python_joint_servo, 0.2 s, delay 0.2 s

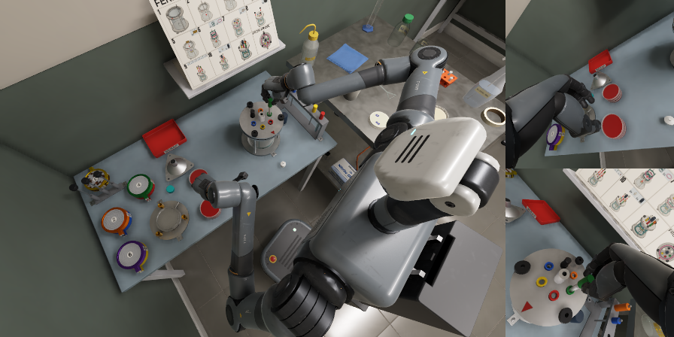R joints 28 92 -46 128 44 -50 64, 545 -307 264, 3 -1 -100, 100 0 3, 10, tips 16 32 123, 25 60 124, 6 58 124, -14 43 56. L joints 9 27 -34 133 2 -97 45, 475 131 244, 1 1 -100, -100 -3 -1, 37, tips 17 -20 124, 26 -73 125, 6 -73 125, -13 -40 66. Torso joints 781. Base. Camera 180 229 1043, 27 -30 -92, -77 -64 -2
right.servo_j([0.491, 1.597, -0.800, 2.228, 0.775, -0.881, 1.110])
right.gripper.move(0.010)
right.move_thumb(0.016, 0.032, 0.123)
right.move_index(0.025, 0.060, 0.124)
right.move_middle(0.006, 0.058, 0.124)
right.move_ring(-0.014, 0.043, 0.056)
left.servo_j([0.161, 0.473, -0.588, 2.326, 0.028, -1.693, 0.792])
left.gripper.move(0.037)
left.move_thumb(0.017, -0.020, 0.124)
left.move_index(0.026, -0.073, 0.125)
left.move_middle(0.006, -0.073, 0.125)
left.move_ring(-0.013, -0.040, 0.066)
torso.move(0.781)
base.move(0.000, 0.000, 0.000)

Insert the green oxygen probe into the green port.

right.servo_j([0.456, 1.515, -0.884, 2.161, 0.622, -0.833, 1.160])
right.gripper.move(0.000)
right.move_thumb(0.019, 0.046, 0.118)
right.move_index(0.024, 0.053, 0.122)
right.move_middle(0.006, 0.052, 0.121)
right.move_ring(-0.013, 0.042, 0.057)
left.servo_j([0.165, 0.472, -0.586, 2.330, 0.031, -1.702, 0.791])
left.move_index(0.026, -0.074, 0.125)
left.move_ring(-0.013, -0.040, 0.067)
torso.move(0.779)
